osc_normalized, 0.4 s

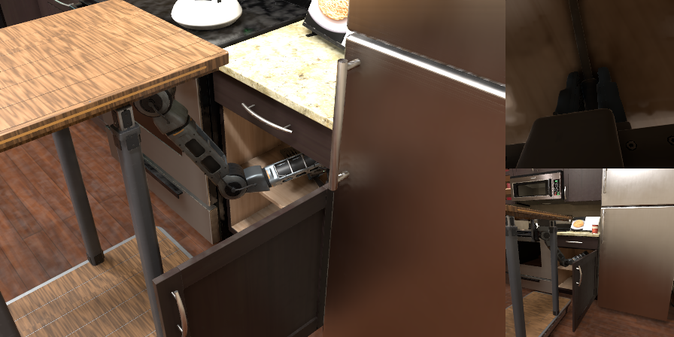R 816 -191 310, 17 55 -82, 95 -30 0, 19. Camera -370 -1292 1518, 51 63 -59, 76 -64 -3

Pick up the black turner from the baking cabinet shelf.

[-0.003, 0.000, 0.068, 0.000, 0.000, 0.000, 1.00]
